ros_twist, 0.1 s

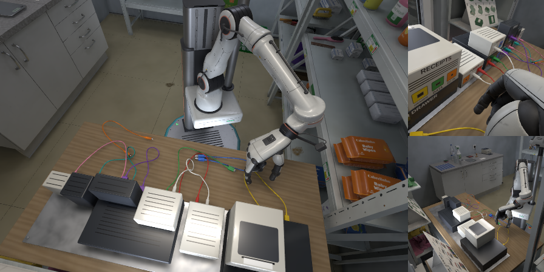R 634 48 107, 36 1 -93, -9 -100 -4, 45, tips 21 21 177, 22 112 179, 9 62 106, -14 57 94, -30 55 84. Base. Camera 866 -269 810, -54 18 -82, 23 97 5

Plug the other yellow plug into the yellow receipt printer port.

twist: {linear: {x: -0.003, y: 0.005, z: 0.003}, angular: {x: -0.08, y: 0.06, z: 0.01}}
gripper: {position: 0.045}
thumb: {thumb_x: 0.000, thumb_y: 0.000, thumb_z: 0.000}
index: {index_x: 0.000, index_y: 0.000, index_z: 0.000}
middle: {middle_x: 0.000, middle_y: 0.000, middle_z: 0.000}
ring: {ring_x: 0.000, ring_y: 0.000, ring_z: 0.000}
little: {little_x: 0.000, little_y: 0.000, little_z: 0.000}
cmd_vel: {linear: {x: 0.000, y: 0.000}, angular: {z: 0.00}}
